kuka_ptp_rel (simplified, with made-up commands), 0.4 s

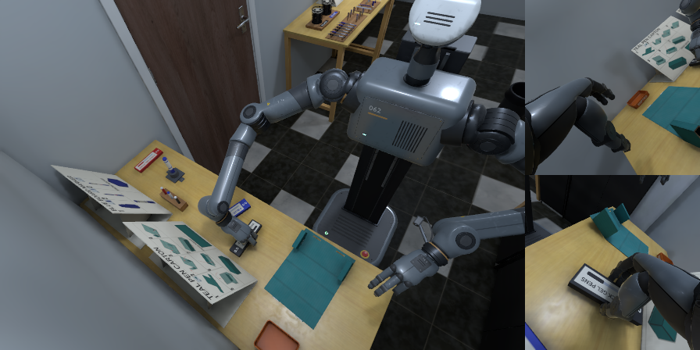R joints 42 59 -54 69 115 -69 -86, 550 -318 28, -5 1 -100, 1 100 1, 45, tips 17 15 123, 26 76 125, 6 76 124, -13 41 58. L joints -6 71 -30 137 -4 -30 62, 489 165 209, 43 -20 -88, -80 37 -48, 84, tips 17 3 124, 28 -97 125, 6 -97 125, -13 -40 67. Torso joints 666. Base. Camera 791 52 1021, -43 -40 -81, -57 82 -10

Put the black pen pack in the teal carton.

R: PTP_REL {A1 2.29, A2 5.62, A3 -0.21, A4 6.49, A5 2.62, A6 -1.14, A7 4.02}
R: GRIP(30.3)
L: PTP_REL {A1 0.16, A2 0.04, A3 -0.07, A4 -0.01, A5 0.12, A6 -0.07, A7 -0.01}
L: GRIP(84.1)
